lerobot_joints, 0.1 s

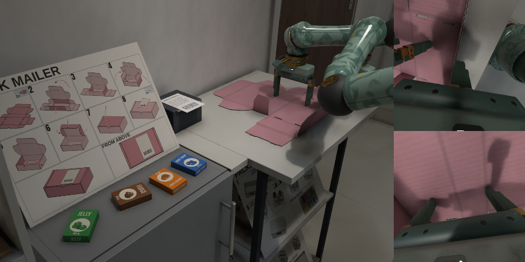R joints 80 1 -69 45 96 -109 -13, 612 -49 15, 0 0 -100, 100 -2 0, 109. L joints 70 4 -71 99 101 -137 42, 449 -37 68, 20 -1 -98, -98 2 -20, 0. Torso joints 280. Base. Camera 72 1045 542, 58 -65 -49, -75 -66 -1
{"right_j1.pos": 79.5, "right_j2.pos": 0.7, "right_j3.pos": -69.3, "right_j4.pos": 45.2, "right_j5.pos": 96.2, "right_j6.pos": -108.6, "right_j7.pos": -13.1, "right_grip.pos": 99, "left_j1.pos": 69.8, "left_j2.pos": 4.3, "left_j3.pos": -70.7, "left_j4.pos": 99.3, "left_j5.pos": 101.1, "left_j6.pos": -137.1, "left_j7.pos": 41.6, "left_grip.pos": 0, "t1.pos": 279.8, "forward.pos": 0.0, "left.pos": 0.0, "turn_left.pos": 0.0}

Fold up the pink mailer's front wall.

{"right_j1.pos": 78.9, "right_j2.pos": 1.0, "right_j3.pos": -69.7, "right_j4.pos": 45.8, "right_j5.pos": 95.3, "right_j6.pos": -107.6, "right_j7.pos": -13.0, "right_grip.pos": 100, "left_j1.pos": 67.6, "left_j2.pos": 4.3, "left_j3.pos": -70.4, "left_j4.pos": 99.9, "left_j5.pos": 89.3, "left_j6.pos": -134.7, "left_j7.pos": 37.1, "left_grip.pos": 0, "t1.pos": 279.2, "forward.pos": 0.0, "left.pos": 0.0, "turn_left.pos": 0.0}
